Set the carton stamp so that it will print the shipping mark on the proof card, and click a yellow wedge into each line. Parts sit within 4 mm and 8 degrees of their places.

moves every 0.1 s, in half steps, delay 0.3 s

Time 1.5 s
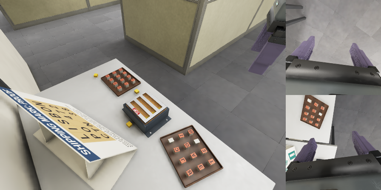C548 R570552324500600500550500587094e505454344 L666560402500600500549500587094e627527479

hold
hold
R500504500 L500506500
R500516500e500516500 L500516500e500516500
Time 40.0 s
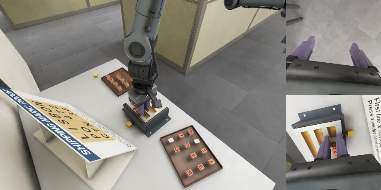C548 R498620334500600500423500436018e517477341 L666590402500600500549500587094e627558480

hold
hold
R500502502500500500510
R500502502500500500507
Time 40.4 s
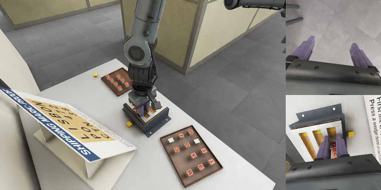C548 R498622334500600500423500436018e515479341 L666590402500600500549500587094e627557480

hold
hold
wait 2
R500486500
R497460503
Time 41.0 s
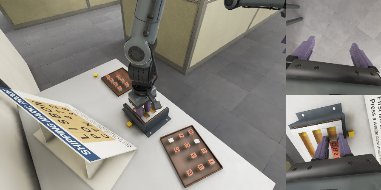C548 R498622334500600500423500436028e515479341 L666590402500600500549500587094e627558480

R484448523500500500506
R463454553500502500500
R446478582e496498501
R437506596502502500500e474530498
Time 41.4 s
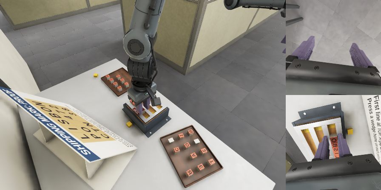C548 R497617335500600500423500436025e517476341 L666590402500600500549500587094e627558480

R432528601502504500500
R432536601500504500500
R434540600
R435542598500502500500
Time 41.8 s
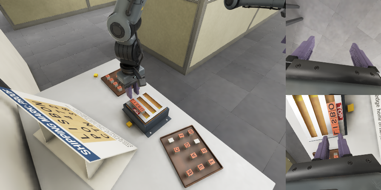C548 R485614354500600500422500437025e517475342 L666590402500600500549500587094e627557480

R444544584500504500500
R460546561
R476540534
R491530512
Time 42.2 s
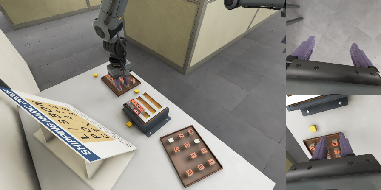C548 R470623376500600500421500439033e502489344 L666590402500600500549500587094e627557480

R500520502
hold
hold
hold
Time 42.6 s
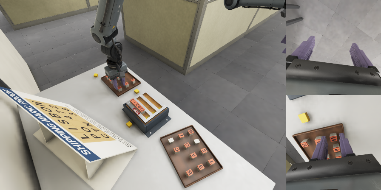C548 R466631382500600500420500440033e492499349 L666590402500600500549500587094e627557480

R500512500500502500500
R500524500
R502526500
R502520500500500500478
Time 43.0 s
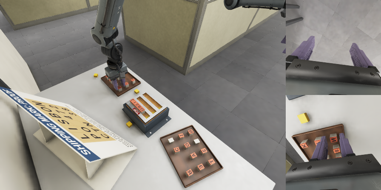C548 R466632382500600500420500440033e492499349 L666590402500600500549500587094e627557480

R500510498
hold
R500500500
hold
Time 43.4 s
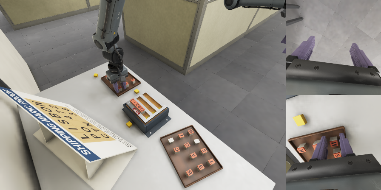C548 R466637382500600500420500440033e490503351 L666590402500600500549500587094e627557480

hold
R500496500
R506470491
R516442477500500500490
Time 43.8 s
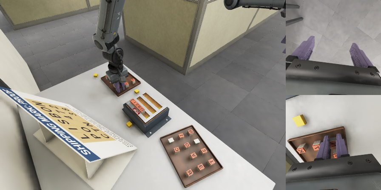C548 R466637382500600500420500440019e490503351 L666590402500600500549500587094e627557480

R535430444500498500500
R555428420
R567436404500496500500
R570446399
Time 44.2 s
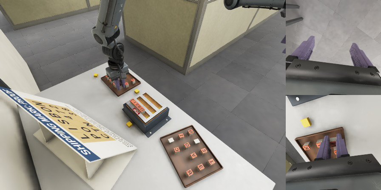C548 R469628379500600500420500440019e494497348 L666590402500600500550500587094e627557480

R569452397500496498500e576430491
R571456395
R571470395500496500500
R568490401
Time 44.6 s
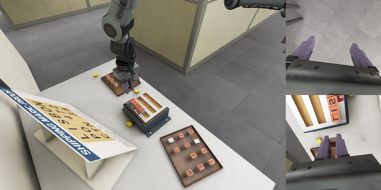C548 R483615357500600500421500438018e511479342 L666590402500600500549500587094e627558480

R550520425500498500500
R531546456
R512546482
R501530494e489526495
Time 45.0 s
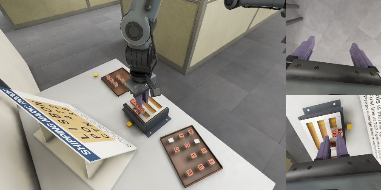C548 R498610334500600500423500436018e522469342 L666590402500600500549500587094e627557480

R500514498e498512498
hold
hold
hold
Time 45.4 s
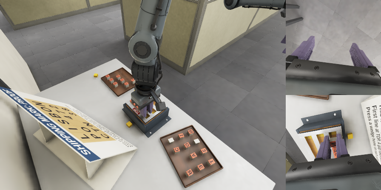C548 R501618330500600500423500436018e519475341 L666590402500600500549500587094e627557480

R498502500
R498506502
R500510502
R500512500
R498512502
R497512503
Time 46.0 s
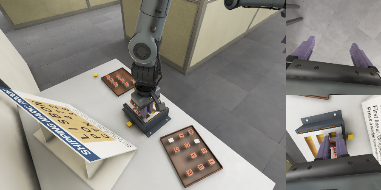C548 R501619331500600500423500436018e519476341 L666590402500600500549500587094e627557480

R498508502
hold
hold
R500502500500500500510
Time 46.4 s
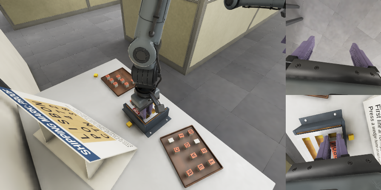C548 R500622331500600500423500436018e517479341 L666590402500600500549500587094e627557480

R500502500500500500507
hold
hold
R500488502
R497464503
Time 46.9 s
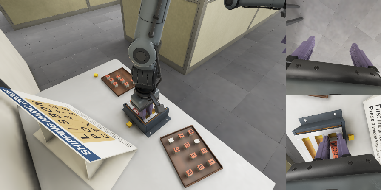C548 R500622331500600500423500436028e517479341 L666590402500600500549500587094e627557480

R485446519500500500508
R464442549
R446458576
R434482592e485508501
